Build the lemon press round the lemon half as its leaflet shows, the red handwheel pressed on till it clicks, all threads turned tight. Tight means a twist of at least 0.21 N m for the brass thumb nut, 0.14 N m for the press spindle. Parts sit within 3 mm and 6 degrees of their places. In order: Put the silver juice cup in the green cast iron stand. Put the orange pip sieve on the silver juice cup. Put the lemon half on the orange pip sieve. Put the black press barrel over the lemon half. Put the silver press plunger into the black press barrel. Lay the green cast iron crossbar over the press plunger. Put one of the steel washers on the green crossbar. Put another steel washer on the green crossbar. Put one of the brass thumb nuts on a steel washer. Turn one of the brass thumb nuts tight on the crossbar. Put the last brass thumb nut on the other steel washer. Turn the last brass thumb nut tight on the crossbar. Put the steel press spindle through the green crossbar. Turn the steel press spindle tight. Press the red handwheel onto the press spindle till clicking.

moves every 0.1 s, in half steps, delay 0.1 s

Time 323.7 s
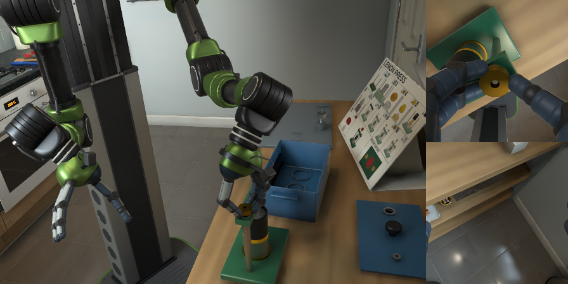C529 R429625404529571436432468434126t500425646i512574647m488574647e387619504 L505628412501600500412501453019t500519643i512483645m488482646e492584502

L496496507501584503500t500502500i500498500m500498500
L497498505501542503500
hold
hold
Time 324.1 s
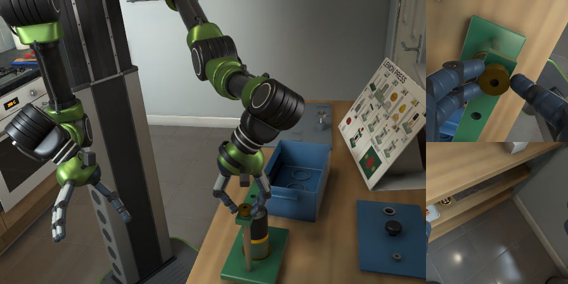C529 R429625404529571436432468434126t500425646i512574647m488574647e387619504 L505628412499600500400499507024t500521644i512480646m488479646e495571494

hold
L501498503500458500500
L502498501500416500500i500502499
L501500503500386500500
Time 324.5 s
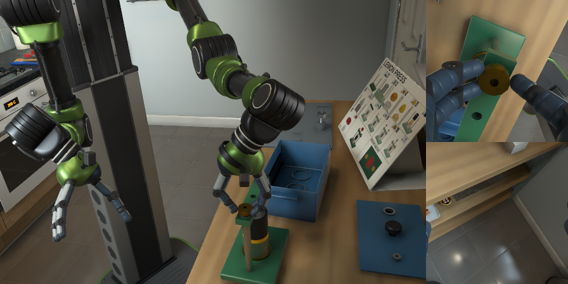C529 R429625404529571436432468434126t500425646i512574647m488574647e387619504 L505628412500600500400500495025t500521644i512480646m488479646e494576496

L501498503498378499500
L501498503498376499500
L499498502498376499500t500503501i500498501m500499500
L499498502498378499500t500498500i500501500m500503499
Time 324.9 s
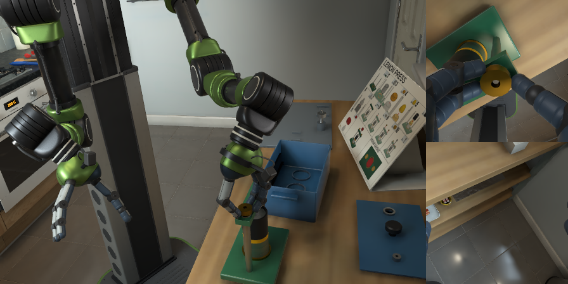C529 R429625404529571436432468434126t500425646i512574647m488574647e387619504 L506628412500600500423500436025t500522644i512481645m488479646e491587504

L499498502497392501500t500491498i500506499m500508498
L499498502497460501500t500481493i500514495m500515495
L499498502498540499500t500476488i500520492m500520492
L498498504500598500500t500478489m500519493
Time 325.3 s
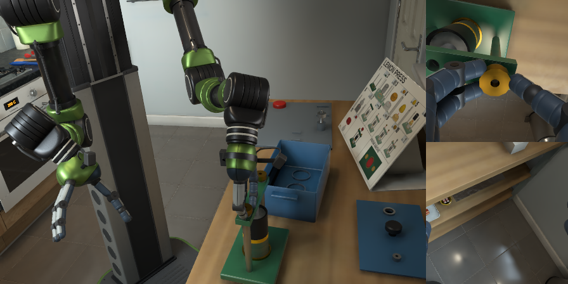C529 R429625404529571436432468434126t500425646i512574647m488574647e387619504 L506628412500600499473499404020t500519644i512482645m488482645e486594510

L498498504500620500500t500478490i500520492m500519493
L499496506499624502500
L499496506499626502500t500481492i500517494m500516494
L499496506499626502500t500485495i500513496m500513496
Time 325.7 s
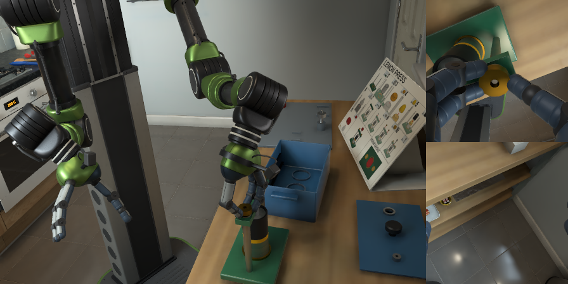C529 R429625404529571436432468434126t500425646i512574647m488574647e387619504 L505628412501600500416500446018t500518643i512483645m488483645e492584502

L499496506499612502500t500490496i500509497m500509497
L500496504499540502500t500496499i500503499m500503499
L499498502501460503500t500500499i500499500m500499500
L499498502502404501500t500501500i500498500m500498500
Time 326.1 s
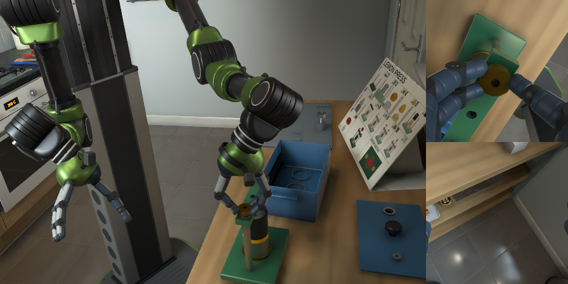C529 R429625404529571436432468434126t500425646i512574647m488574647e387619504 L505628412500600499400500491020t500519644i512482646m488482645e494577497

L501498503500382500500
L501498503500378500500
L501498503497376501500t500503502i500499501m500499501
L499498502497376501500t500499500i500502500m500502500
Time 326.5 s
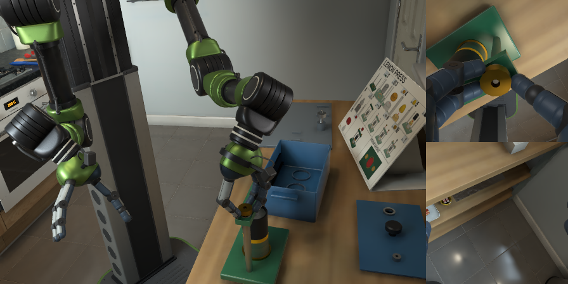C529 R429625404529571436432468434126t500425646i512574647m488574647e387619504 L506628412501600500423501436024t500521644i512481646m488480646e491587504

L499498502497390501500t500493498i500506498m500506498
L499498502498462499500t500482493i500514495m500514495
L498498504498542499500t500474488i500521492m500521492
L498498504500598500500
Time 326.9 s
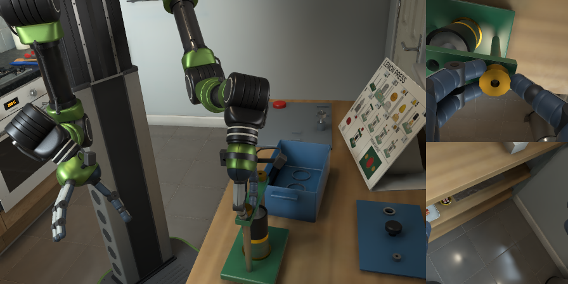C529 R429625404529571436432468434126t500425646i512574647m488574647e387619504 L506628412500600499474500404021t500520644i512482645m488481645e487594510

L498498504500618500500i500521492
L498496504500624500500t500477489m500518493
L500496504499626502500t500480492i500518494m500515495
L500496504499626502500t500485494i500515495m500510496
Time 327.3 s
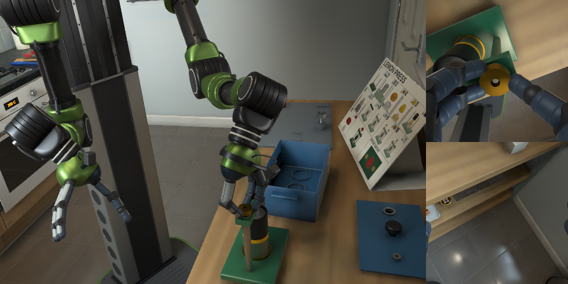C529 R429625404529571436432468434126t500425646i512574647m488574647e387619504 L505628412501600500422501438018t500518643i512482646m488484645e491587504

L499496502498612504500t500490497i500510497m500506498
L499496502499542502500t500497499i500504499m500502499
L500496500499464502500t500501500i500499500m500499500
L501498498500406500500t500502500i500498500m500497500
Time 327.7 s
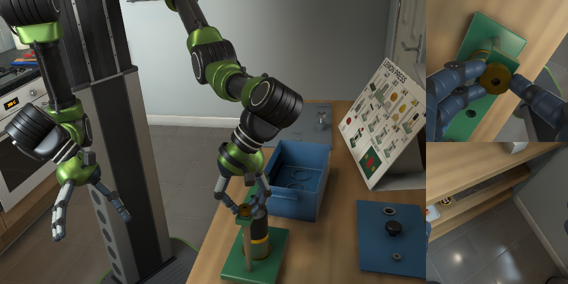C529 R429625404529571436432468434126t500425646i512574647m488574647e387619504 L505628413500600499400500491020t500520644i512481646m488484645e494577497

L501496498499384502500m500498500
L500498500499378502500
L499498502497376501500t500502501m500498501
L499498502498376499500t500499500i500503499m500502500
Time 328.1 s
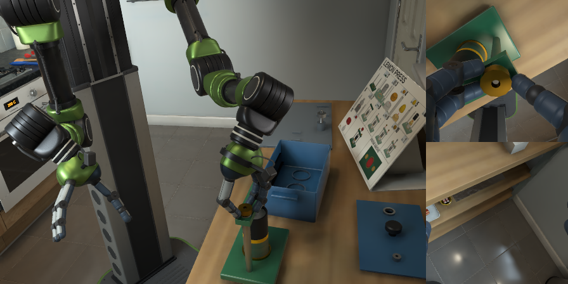C529 R429625404529571436432468434126t500425646i512574647m488574647e387619504 L506628412500600500423500436025t500522644i512480646m488481645e491587504

L499498502498390499500t500493499i500507498m500507499
L499498502498462499500t500483494i500514495m500514495
L496498503498542499500t500475489i500520492m500521492
L498498504500598500500t500477489i500520492
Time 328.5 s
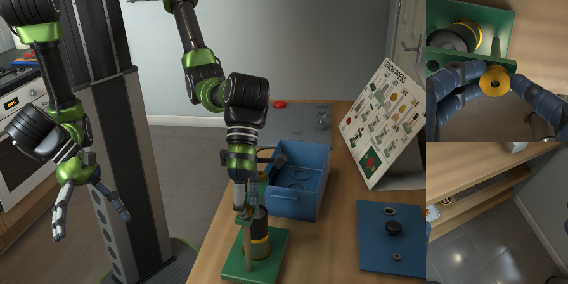C529 R429625404529571436432468434126t500425646i512574647m488574647e387619504 L506628412501600500474500404021t500520644i512482646m488481646e487594509

L498498504500618500500
L498498504499624502500t500480491i500519493m500517493
L501496503499626502500t500485494i500515495m500512496
L501496503499626502500t500495498i500506498m500504499
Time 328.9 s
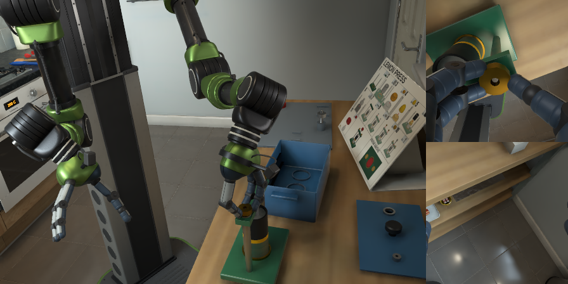C529 R429625404529571436432468434126t500425646i512574647m488574647e387619504 L505628412501600500422501438018t500518643i512482646m488485645e491587504

L501496503499620502500t500501500i500500499m500498500
L501496498498586504500t500502500i500500499m500495500
L501496494499546502500m500493501
hold
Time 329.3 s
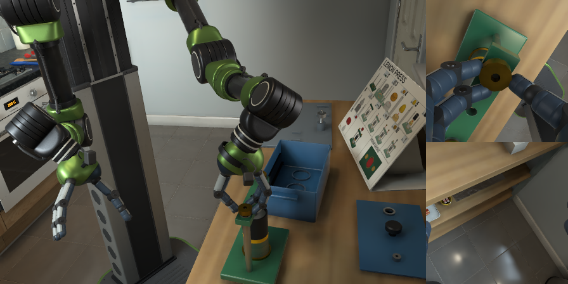C529 R429624405529571436432468434126t500425646i512574647m488574647e387619504 L505628413500600499400500501021t500520643i512478646m488486644e495573495

Li500501500
hold
L497496505500494500500
L498496504500454500500
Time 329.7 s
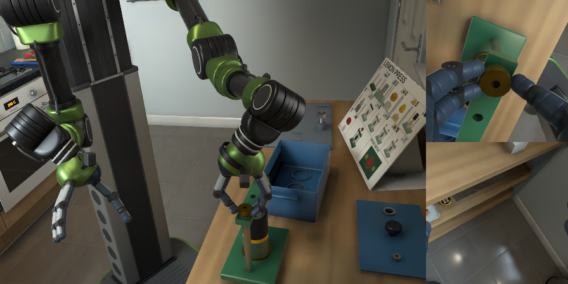C529 R429625404529571436432468434126t500425646i512574647m488574647e387619504 L505628412500600499400500508024t500521643i512480645m488480645e495570493

L501498503500410500500
L501498503500378500500t500499500
L501498503498368499500t500498500
L501498503497366501500m500502500
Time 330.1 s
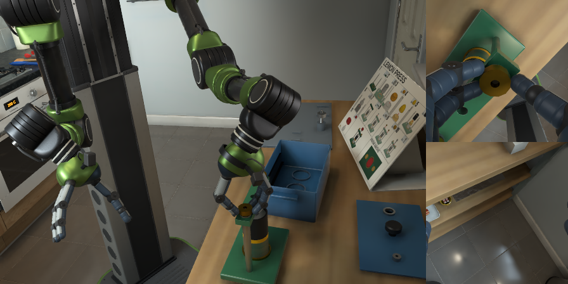C529 R429625404529571436432468434126t500425646i512574647m488574647e387619504 L505628412500600500406500465024t500521643i512480646m488480646e493581500

L499498502497364501500
L501498503497364501500t500497499m500503499
L502498501498372499500
L500498500498412499500
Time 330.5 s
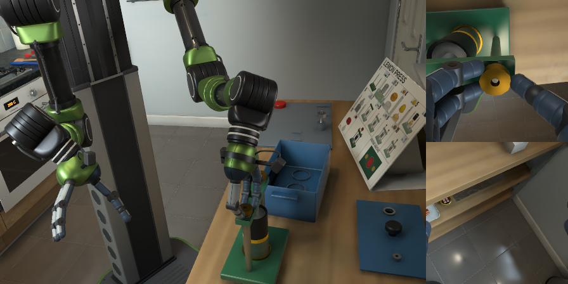C529 R429625404529571436432468434126t500425646i512574647m488574647e387619504 L506628412500600500472500404023t500521644i512480646m488480646e486594510

L500498500498454499500
Lm500504499
Lt500500501i500502500m500503500
Lt500490497i500510497m500510497
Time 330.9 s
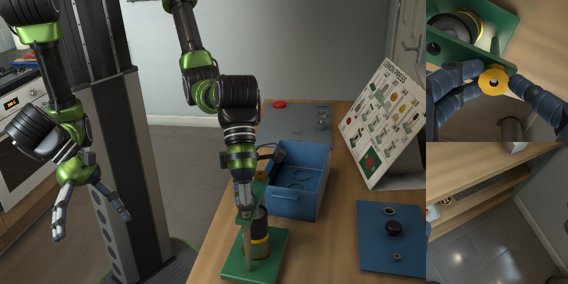C529 R429625404529571436432468434126t500425646i512574647m488574647e387619504 L506628412501600499501499400022t500519643i512479646m488480646e484595510

L498498504500508500500t500484494i500515495m500515495
L498500504500540500500t500483493m500516494
L498498504500570500500i500514495
L498498504500564500500t500481492i500516494m500517494
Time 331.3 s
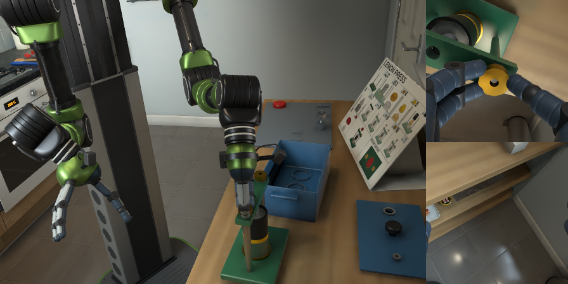C529 R429625404529571436432468434126t500425646i512574647m488574647e387619504 L506628412501600500482500402018t500518643i512482645m488482645e486594510

Lt500479490i500518493m500518493
Lt500477489i500521492m500519493
hold
hold
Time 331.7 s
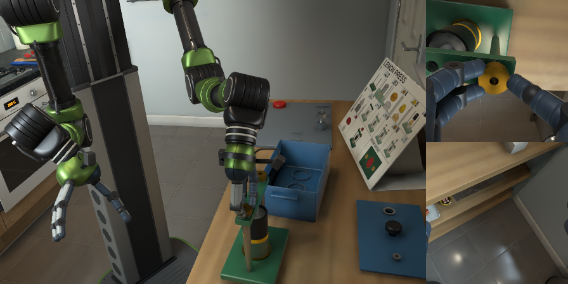C529 R429625404529571436432468434126t500425646i512574647m488574647e387619504 L505628412501600500468500405018t500518643i512481646m488483645e487593509

Lt500488496i500511497m500509497
Lt500501500i500501500m500500499
Lt500502500i500499500m500499500
Lt500502500i500498500m500497500
Lt500503500i500497500m500496500
hold
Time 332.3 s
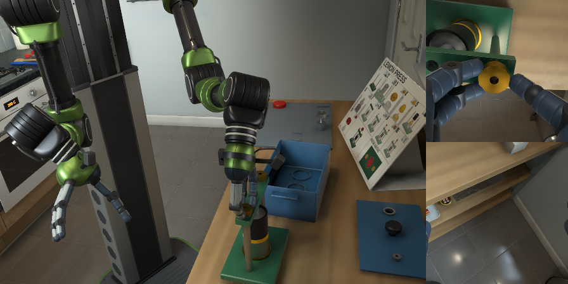C529 R429625404529571436432468434126t500425646i512574647m488574647e387619504 L505628412501600499467500406023t500520644i512479646m488481646e487593509

hold
Lm500499500
hold
Lt500499500
Lt500502501i500499500m500498501
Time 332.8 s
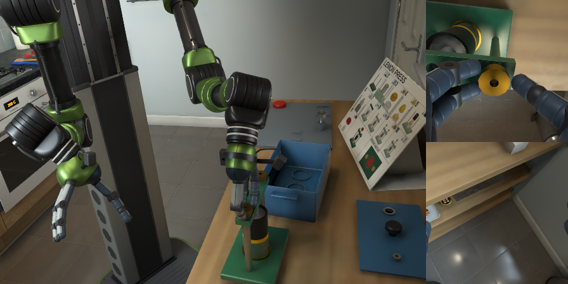C529 R429625404529571436432468434126t500425646i512574647m488574647e387619504 L506628412501600499467500406028t500522644i512476646m488478646e487593509

Lt500503501i500498500m500497501
Lt500504501
Lt500503501i500498500m500498500
L501492503t500502501m500498500
L500484504
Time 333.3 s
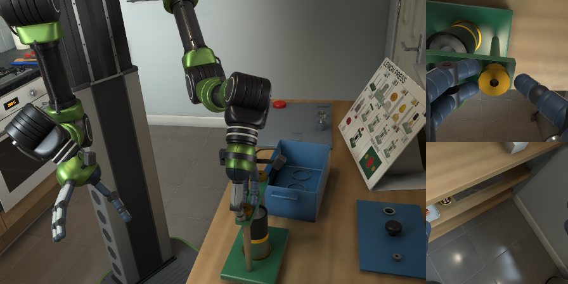C529 R429625404529571436432468434126t500425646i512574647m488574647e387619504 L506628412501600499467500406034t500526645i512474646m488475646e487593509

L500476504t500501500
L500474504
L501478503
hold
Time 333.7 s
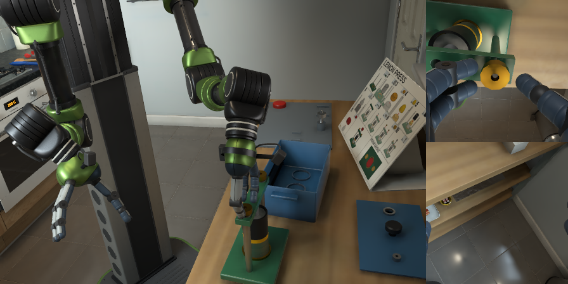C529 R429625404529571436432468434126t500425646i512574647m488574647e387619504 L506624412501600499467500406036t500527645i512474646m488474646e487593508

hold
hold
hold
R501494503 L498494504
R501484503e501488498 L498484504e501486498
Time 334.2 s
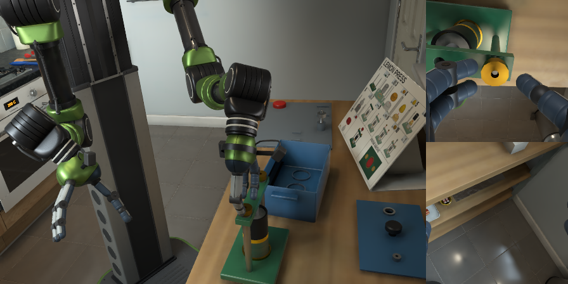C529 R429625404529571436432468434126t500425646i512574647m488574647e387619504 L506623412501600499467500406037t500527645i512474646m488474646e487592508

R501468503e501470498 L499468502e501468498
R498452504e501454498 L501452503e501452498
R498440504e501448494 L500440504e502444496
R498436504e502448492 L500434504e502444496
